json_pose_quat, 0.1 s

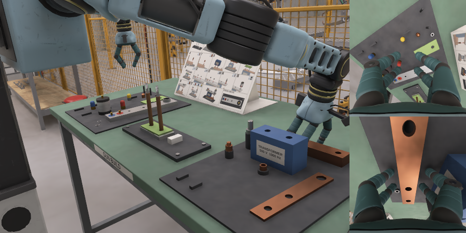R 541 -353 19, 0 24 -97, -100 -2 -1, 60, tips 18 -34 131, 19 42 131, -19 33 131, -19 -33 131. L 465 426 165, 0 0 -100, 87 -50 0, 28, tips 19 22 131, 19 -22 131, -19 -22 131, -19 22 131. Base. Camera -129 -778 381, 52 79 -33, 81 -58 -9
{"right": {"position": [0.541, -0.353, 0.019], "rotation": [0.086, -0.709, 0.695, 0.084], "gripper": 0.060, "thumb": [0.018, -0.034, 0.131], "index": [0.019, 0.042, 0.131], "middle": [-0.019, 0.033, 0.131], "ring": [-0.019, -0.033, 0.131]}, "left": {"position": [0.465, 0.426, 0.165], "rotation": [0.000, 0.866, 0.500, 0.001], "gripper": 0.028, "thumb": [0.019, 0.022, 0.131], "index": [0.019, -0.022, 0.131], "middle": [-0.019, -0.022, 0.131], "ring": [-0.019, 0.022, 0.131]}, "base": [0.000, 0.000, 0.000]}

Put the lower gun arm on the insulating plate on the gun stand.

{"right": {"position": [0.540, -0.353, 0.019], "rotation": [0.086, -0.708, 0.695, 0.085], "gripper": 0.008, "thumb": [0.018, -0.010, 0.124], "index": [0.019, 0.007, 0.124], "middle": [-0.019, -0.001, 0.120], "ring": [-0.019, 0.000, 0.120]}, "left": {"position": [0.464, 0.426, 0.165], "rotation": [0.001, 0.866, 0.501, 0.001], "middle": [-0.019, -0.023, 0.131], "ring": [-0.019, 0.022, 0.132]}}
